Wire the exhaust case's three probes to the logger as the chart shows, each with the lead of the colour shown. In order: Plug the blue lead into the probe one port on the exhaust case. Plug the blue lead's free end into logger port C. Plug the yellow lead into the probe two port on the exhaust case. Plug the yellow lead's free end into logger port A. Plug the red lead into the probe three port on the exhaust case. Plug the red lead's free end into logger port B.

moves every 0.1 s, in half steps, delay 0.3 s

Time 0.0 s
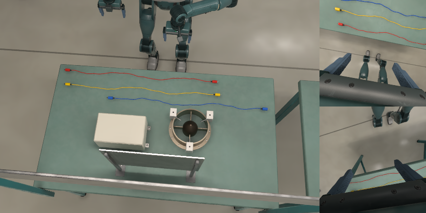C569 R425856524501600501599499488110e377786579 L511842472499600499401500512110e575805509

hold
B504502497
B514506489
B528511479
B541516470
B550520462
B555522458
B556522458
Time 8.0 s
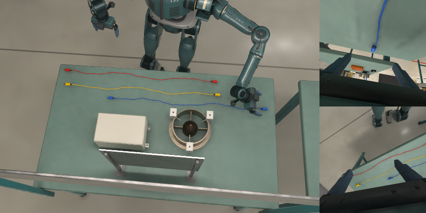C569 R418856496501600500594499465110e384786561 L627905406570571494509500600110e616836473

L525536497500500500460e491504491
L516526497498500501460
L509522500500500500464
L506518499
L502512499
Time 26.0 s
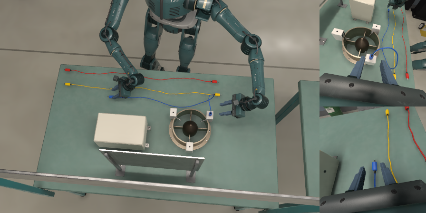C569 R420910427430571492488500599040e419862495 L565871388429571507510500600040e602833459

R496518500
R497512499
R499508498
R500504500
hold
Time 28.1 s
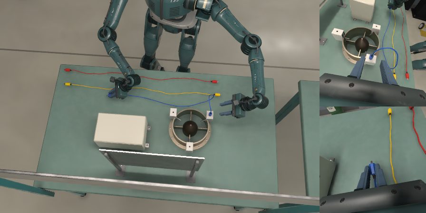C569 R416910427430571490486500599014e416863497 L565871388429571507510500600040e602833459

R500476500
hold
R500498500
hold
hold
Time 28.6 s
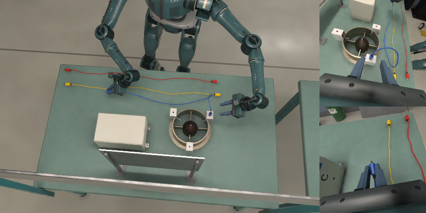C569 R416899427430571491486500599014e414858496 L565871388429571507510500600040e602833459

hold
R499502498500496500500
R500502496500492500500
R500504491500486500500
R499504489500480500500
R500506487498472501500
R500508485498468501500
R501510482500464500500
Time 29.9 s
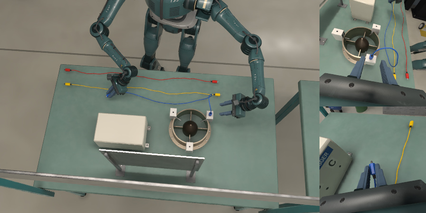C569 R416901422437570467453500588014e406858501 L565871388429570507510500600040e602833459

R503510483498464501500
R505508482500462500500e473490519
R505508482500462500500e473488519
R503508483500462500500
R503510483500464500500
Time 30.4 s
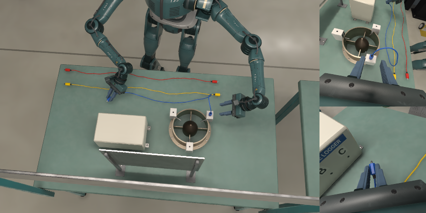C569 R417904417452570447426500567014e398858506 L565871388429570507510500600040e602833459

R506508484499464498500
R504508485498464501500
R503506488498466501500
R503506488500470500500
R504506489500476500500
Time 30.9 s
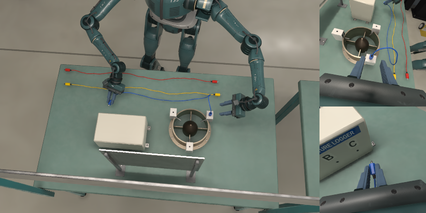C569 R419907413473570434407500538014e393856511 L565871388429571507510500600040e602834459

R504504494500482500500
R503502497500488500500
hold
hold
hold
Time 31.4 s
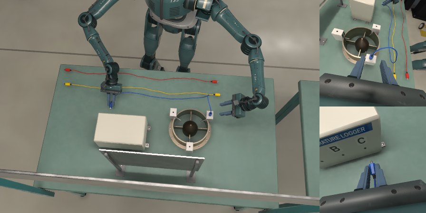C569 R420908410491570429401500512014e390854514 L565871388429571507510500600040e602834459

hold
R501502493
R502502486
R505502473
R507502466500498500500
R506500464
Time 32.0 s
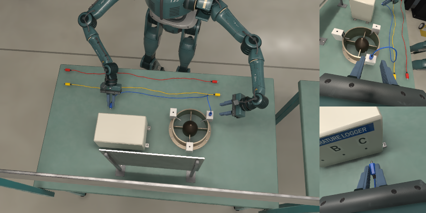C569 R420908409492570429401500511014e390854513 L565871388429571507510500600040e602834459

R504500470
R502500481
R502500490
hold
hold
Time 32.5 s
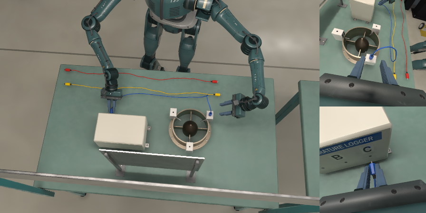C569 R421909401492570429401500510014e395854508 L565871388429571507510500600040e602834459

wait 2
R498500495
R497500488
R498500486
R500500487
R499500487
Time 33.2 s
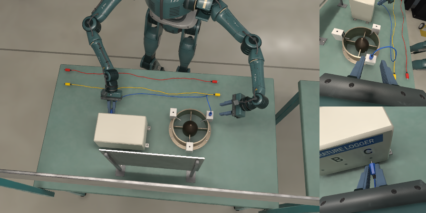C569 R421909399492570429401500510014e396854506 L565871388429571507510500600040e602834459

R499500487
R499500487
R498500486
R497500484
R497500479
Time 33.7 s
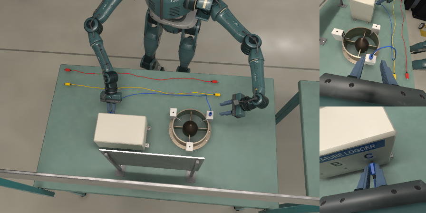C569 R421909396492570429401500510014e399854504 L565871388429571507510500600040e602834459

R496500478
R496500478
R498500481
hold
hold
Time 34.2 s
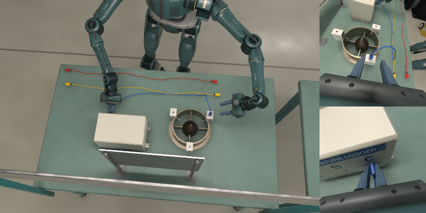C569 R421909395493571430401500510014e401854503 L565870388429570507510500600040e602834459

R498500486
R498500490
R500500496
R501500502
hold
R501500502500500500500
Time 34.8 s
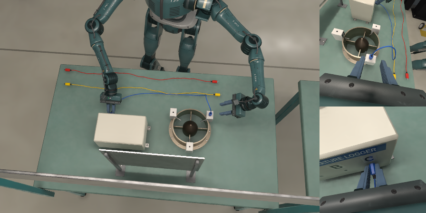C569 R421909395493571430401500510014e400854503 L565871388429571507510500600040e602834459

hold
hold
R501500502500500500526
hold
hold
hold
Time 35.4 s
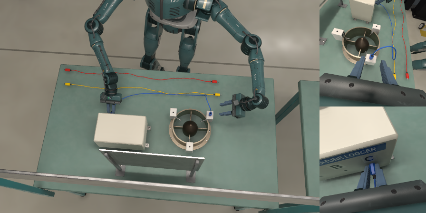C569 R421909395492570429401500510014e400854503 L565871388429571507510500600040e602834459

hold
hold
R501498502
R500494504 L500492500
R501488511 L500484500
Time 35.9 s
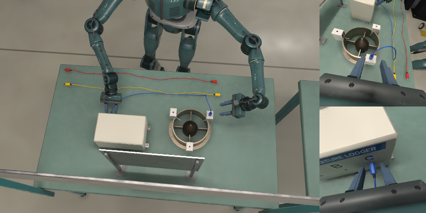C569 R421909395492570429401500510040e400854503 L565871388429571507510500600040e602834459

R502480519 L500474500
R503472525 L500468500
R502458528 L500466500
R502444528 L500466500
R503432525 L500472500
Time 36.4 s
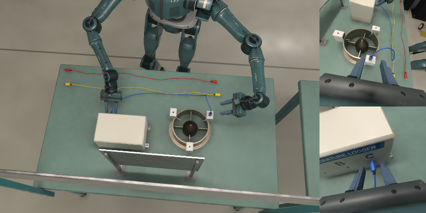C569 R421906398492570429401500510040e397853505 L565867388429570507510500600040e602832459

R502424519 L500480500
R502418510 L500490500
R502416504
R501426502
R501440502
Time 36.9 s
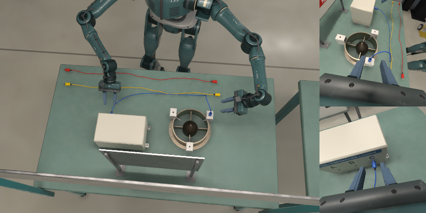C569 R422889405492570429401500510040e390846510 L565859388429571507510500600040e602830459

R500456500
R500470500
R500486500
hold
hold
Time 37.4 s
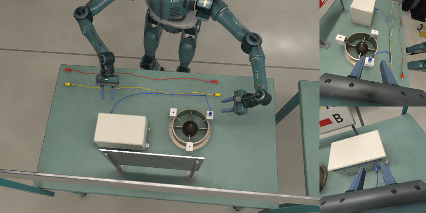C569 R422873405492570429401499510040e389838510 L565859388429570507510500600040e602830459

B500499501
B502496506
B506489515
B510481526
B514475536
B517471543
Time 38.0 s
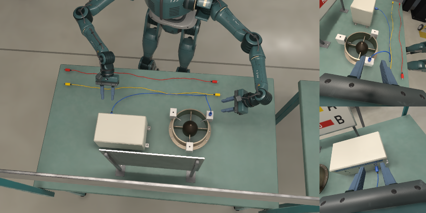C569 R422871404493570429400499509040e389837509 L566860389429570506508500600040e601830460

B518469545
B518468545
B517471542
B514475536
B511482526
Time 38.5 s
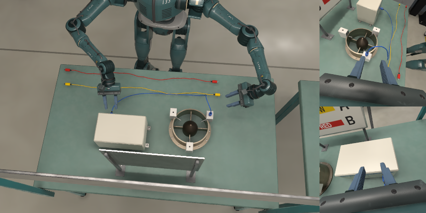C569 R429872389504570429400499493040e379837486 L573860397429570495492500600040e597830473

B506490515
hold
hold
hold
hold
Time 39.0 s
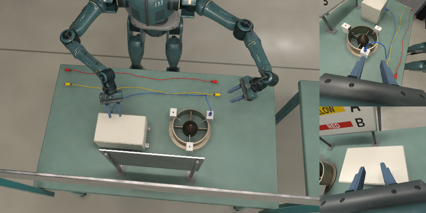C569 R433872381510570430401500485040e375837474 L576860401430571489484500599040e594830479

hold
L499504503500500496516
L496510506500502491500
L494516511500502487500
L491522515500502480500
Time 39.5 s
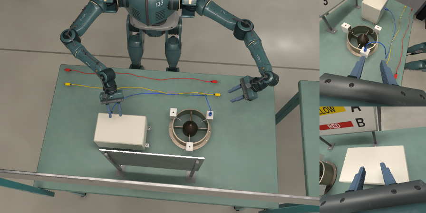C569 R434872381510570430401499485040e376837474 L576860401430571489484500599041e594830479

L489530518501504473500
L488534521501506469500
L487538524501506464500
L487538526503504463500
L486540526503504463500
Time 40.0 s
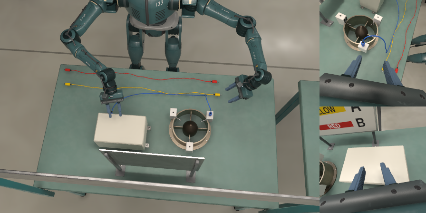C569 R433872381510570430401499485040e375837474 L574867405446584491488502599056e598829485

L486538526500506462500
L486538526500506462500
L487536524502506462500
L487536524503506463500
L487536524501506464500
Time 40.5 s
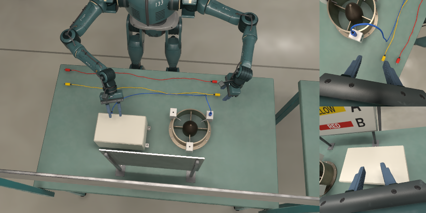C569 R433872381510570430401499485040e375837474 L570876412474596494493505600056e600829488

L487536526501506464500
L486534526502506462500
L485534525502506462500
L487534524503504463500
L487532524501504464500e480500472
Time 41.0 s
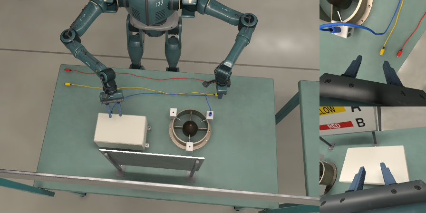C569 R434872381510570430401499485040e375837474 L567886418508600495500505600056e600830487

L487532524500506462500e476500467
L487528524501506464500
L486528522502506466500
L489524518502504471500
L490520516503504477500
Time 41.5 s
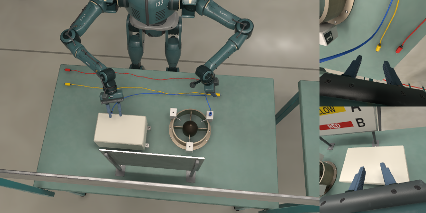C569 R433872381510570430401499485040e375837474 L563894425541591494506503600056e595830480

L494512511501502484500
L497508508499502489500
L497504503499500494500
hold
L500500500
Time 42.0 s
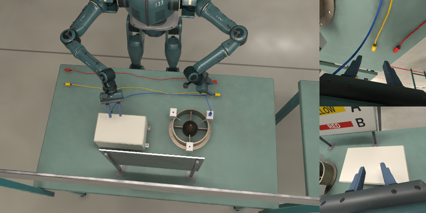C569 R433872381510570430401499485040e375837474 L561900429561579493510501599056e588833472

hold
hold
hold
hold
hold
hold
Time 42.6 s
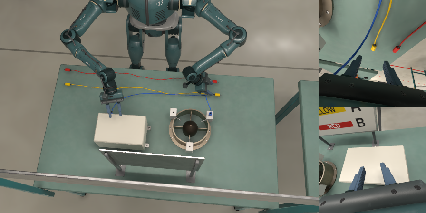C569 R433872381510570430401499485040e375837474 L561900429561579494510500600056e587833471

L506508499500500500484
L514518498
L524534495
L531544495
L533548496
L533548496
L525542497
L517534499
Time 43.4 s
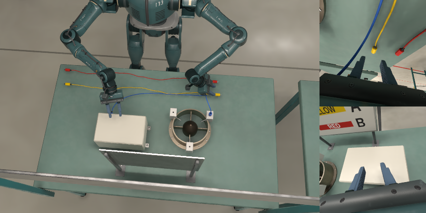C569 R433872381510570430401499485040e375837474 L565906428561579494510500600040e588836473

L508526498
L504518500500498500500e496500495
L500514500
L502508499
hold
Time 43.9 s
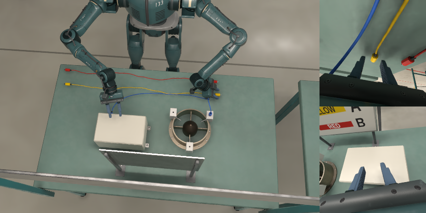C569 R433872381510570430401499485040e375837474 L571916427561579494510500600040e589839474

hold
hold
L498500501500500500460
hold
hold
hold
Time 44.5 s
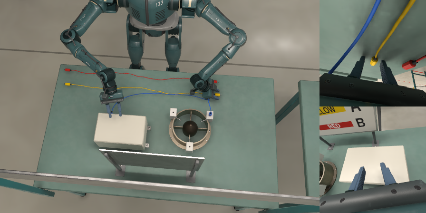C569 R433872381510570430401499485040e375837474 L571918428561579494509500600040e589839473

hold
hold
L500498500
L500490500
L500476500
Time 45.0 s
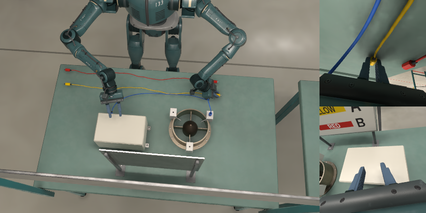C569 R433872381510570430401499485040e375837474 L571919428561579494509500600015e588839473

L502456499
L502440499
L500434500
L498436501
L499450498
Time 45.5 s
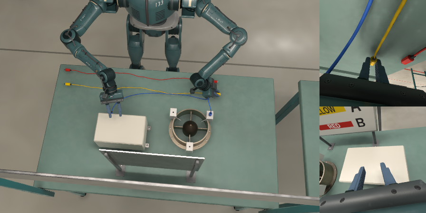C569 R433872381510570430401499485040e375837474 L571913428561579494509500600015e590838474

L499466498
L502484499
hold
L500500500
hold
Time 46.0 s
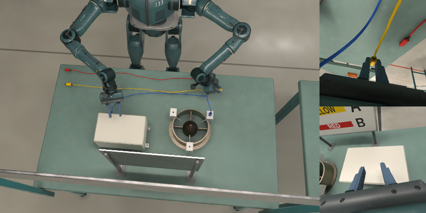C569 R433872381510570430401499485040e375837474 L571899427561579494509500600014e592832477

hold
L496492502499498503500
L492482502496496506500
L487468501492494512500
L483458501490490516500
L478444501488486521500e513478518
L472432502485482525500e514476520
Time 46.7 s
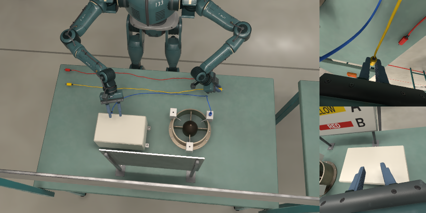C569 R433872381510570430401499485040e375837474 L570896428559580494507502600014e594831478

L470426503484480527500e515474524
L468424502484480527500
L467424495482480528500
L465430490482480528500
L463442477482480528500
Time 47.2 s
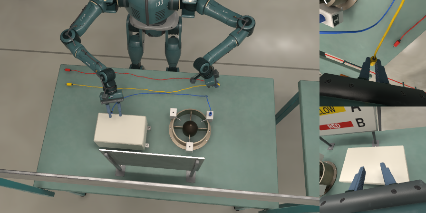C569 R433872381510570430401499485040e375837474 L564881428544589491493514599014e597827483

L464456464482480528500
L461472448482480528500
L457484436482480528500
L455492426482480528500
L456498419480480529500
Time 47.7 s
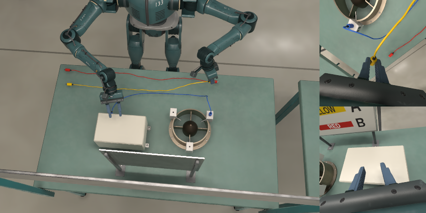C569 R433872381510570430401499485040e375837474 L554863423520596480467525591014e597823483

L457500416480480529500
L458500418481482526500e476502471
L467502434483484521500
L476504452488488517500
L482504460491492513500e488532483
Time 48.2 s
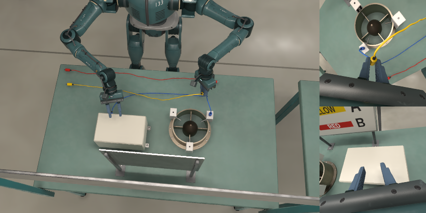C569 R433872381510570430401499485040e375837474 L543862404501595469446527580014e592824477

Re500496500 L482504460491492513500e480566476
Re502498499 L479510446488488517500e469598470
L476516429484482523500e453610469
L479522420481480526500e445598472
L481526414480480529500e444582479
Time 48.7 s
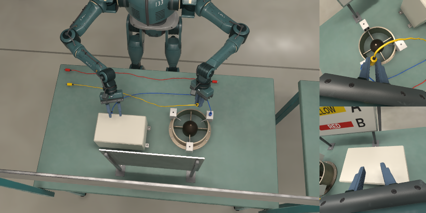C569 R434871381510570429401499485040e375837474 L536862390490590458434525571014e587830471

L482528413480480529500e443568482
L482530413480478529500e442556485
L481528416479480527500e444542484
L483524420480480524500e445530486
L487520429481482522500e451520485
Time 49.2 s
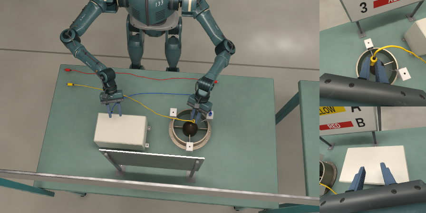C569 R433872381510570430401499485040e375837474 L530869370478579443418516555014e572854464

L489514441485486520500
L491510456489490514500
L492502468491494509500
L496500482494496505500
hold
